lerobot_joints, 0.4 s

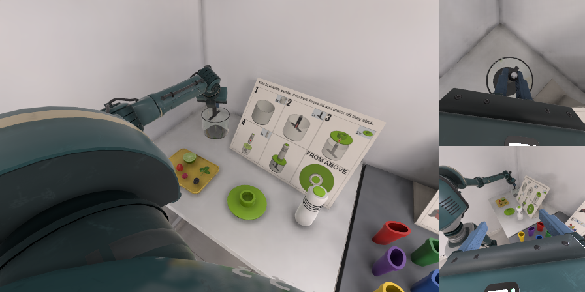R joints 55 100 -47 111 -13 69 -80, 357 -289 429, 18 94 -30, 98 -17 6, 110. L joints 39 60 -31 69 39 -63 -137, 561 616 147, 47 41 -78, 66 -75 0, 17. Torso joints 499. Base. Head 48 43. Camera 85 61 582, 49 54 -68, 74 -67 0
{"right_j1.pos": 54.9, "right_j2.pos": 99.9, "right_j3.pos": -46.9, "right_j4.pos": 111.3, "right_j5.pos": -12.6, "right_j6.pos": 68.6, "right_j7.pos": -80.1, "right_grip.pos": 100, "left_j1.pos": 38.8, "left_j2.pos": 60.1, "left_j3.pos": -31.0, "left_j4.pos": 69.2, "left_j5.pos": 39.3, "left_j6.pos": -62.5, "left_j7.pos": -136.6, "left_grip.pos": 15, "t1.pos": 498.7, "forward.pos": 0.0, "left.pos": 0.0, "turn_left.pos": 0.0, "pan.pos": 47.7, "tilt.pos": 42.7}

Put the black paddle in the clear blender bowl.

{"right_j1.pos": 54.9, "right_j2.pos": 100.0, "right_j3.pos": -46.9, "right_j4.pos": 111.3, "right_j5.pos": -12.5, "right_j6.pos": 68.6, "right_j7.pos": -80.2, "right_grip.pos": 100, "left_j1.pos": 36.3, "left_j2.pos": 57.6, "left_j3.pos": -32.2, "left_j4.pos": 65.4, "left_j5.pos": 37.3, "left_j6.pos": -56.9, "left_j7.pos": -135.4, "left_grip.pos": 0, "t1.pos": 498.7, "forward.pos": -0.1, "left.pos": 0.0, "turn_left.pos": 0.0, "pan.pos": 47.7, "tilt.pos": 42.7}
